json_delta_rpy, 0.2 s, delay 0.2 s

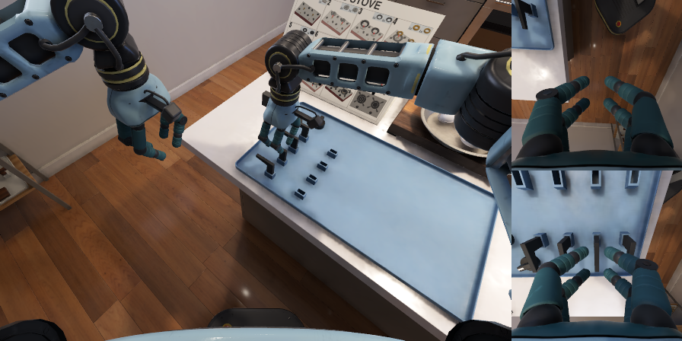R 526 -57 80, 0 0 -100, -78 63 0, 20, tips 19 -18 131, 19 18 131, -19 18 131, -19 -18 131. L 417 176 197, 0 -1 -100, -80 60 -1, 20, tips 19 18 131, 19 -18 131, -19 -18 131, -19 18 131. Base. Head 0 55. Camera 127 1 525, 57 0 -82, 0 -100 0

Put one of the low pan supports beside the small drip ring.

{"right": {"position": {"x": 0.6, "y": 0.3, "z": -2.2}}}
